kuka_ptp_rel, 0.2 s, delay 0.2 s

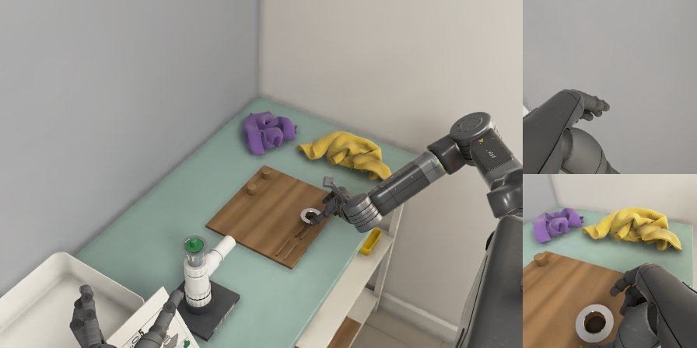R joints 64 67 -101 109 15 -79 171, 460 -430 60, 62 1 -79, 1 -100 0, 47, tips 15 4 124, 15 88 125, 6 44 75, -10 40 66, -21 39 60. L joints 30 38 16 120 69 -54 88, 483 279 521, 42 -89 17, -90 -43 -1, 96, tips 15 12 123, 21 -106 124, 4 -106 125, -13 -107 122, -28 -104 102. Torso joints 363. Base. Camera 139 614 1142, 32 -68 -66, -90 -44 2

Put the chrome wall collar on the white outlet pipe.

R: PTP_REL {A1 -3.59, A2 -1.28, A3 3.59, A4 -2.44, A5 -1.12, A6 0.81, A7 -0.95}
R: GRIP(46.3)
L: PTP_REL {A1 -0.11, A2 -0.03, A3 0.04, A4 0.00, A5 0.03, A6 0.05, A7 -0.09}
